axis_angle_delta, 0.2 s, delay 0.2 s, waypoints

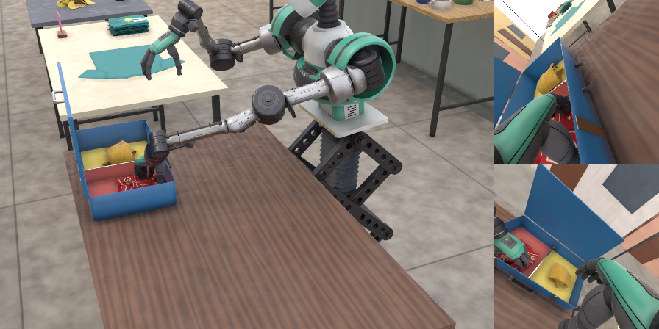R 527 -196 298, 0 -1 -100, 100 -5 0, 84, tips 15 -3 124, 21 96 125, 4 96 125, -12 97 121, -28 97 106. L 635 -1 16, 5 -2 -100, -8 100 -2, 96, tips 16 14 122, 21 -106 124, 4 -108 124, -13 -107 122, -27 -101 104. Base. Camera 930 1539 960, -32 -81 -50, -93 38 -2

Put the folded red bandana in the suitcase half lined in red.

right position: 0.1 0.0 -0.1; rotation: 0.09 -0.98 0.15 0.5; gripper: 8.3; thumb: 0.0 0.0 0.0; index: 0.0 0.0 0.0; middle: 0.0 0.0 0.0; ring: -0.1 0.0 0.1; little: 0.0 0.0 0.0
left position: 0.3 0.1 1.3; rotation: 0.95 0.30 -0.06 1.0; gripper: 7.0; thumb: -0.1 -2.1 0.2; index: 0.1 1.8 0.2; middle: 0.0 1.7 0.1; ring: 0.0 1.4 0.0; little: 0.0 1.2 0.6
base: 0.0 0.0 0.0
